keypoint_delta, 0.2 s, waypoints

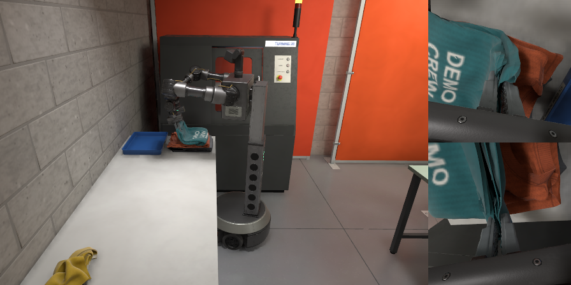R -262 765 2265, 28 96 0, -96 28 -1, 7. L -260 767 2056, 28 96 0, -96 28 -1, 8. Base. Camera 934, 0 39 92, 100 -1 0

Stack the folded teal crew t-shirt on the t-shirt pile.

R485517499502499502511498502 L484517499511498501502499500 B500500500
